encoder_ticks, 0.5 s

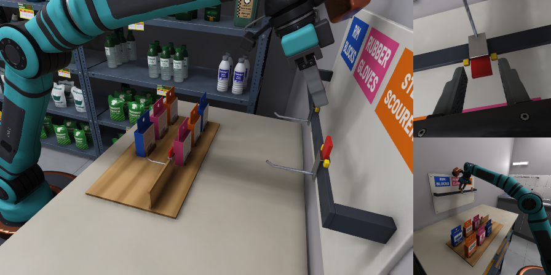R joints 25 25 49 0 74 -1, 901 -394 315, 49 -22 -84, 41 91 -1, 40. Camera 642 -777 481, 14 82 -55, 99 -12 6
2335,2330,2603,2052,2885,2033,40

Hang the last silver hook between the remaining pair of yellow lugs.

2336,2257,2702,2053,2860,2032,40
